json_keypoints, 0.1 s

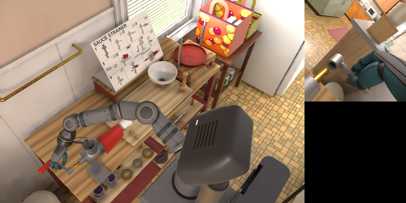R 512 319 170, -1 12 -99, -7 99 12, 5, tips 13 29 104, 18 47 105, 3 48 105. Base. Camera -102 424 1220, 42 -47 -78, -74 -67 1
{"arm": {"points": [513.0, 304.5, 289.2, 512.9, 306.8, 168.5, 511.2, 331.7, 171.6], "thumb": [12.7, 29.4, 103.9], "index": [17.8, 46.8, 105.3], "middle": [3.2, 47.7, 105.2]}, "base": [0.0, 0.0, 0.000]}

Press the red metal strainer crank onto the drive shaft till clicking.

{"arm": {"points": [512.6, 298.1, 289.6, 512.3, 301.5, 169.3, 511.1, 321.3, 171.5], "thumb": [13.9, 43.3, 98.5], "index": [16.8, 37.2, 101.3], "middle": [3.7, 42.8, 102.4]}, "base": [0.1, 0.3, 0.000]}
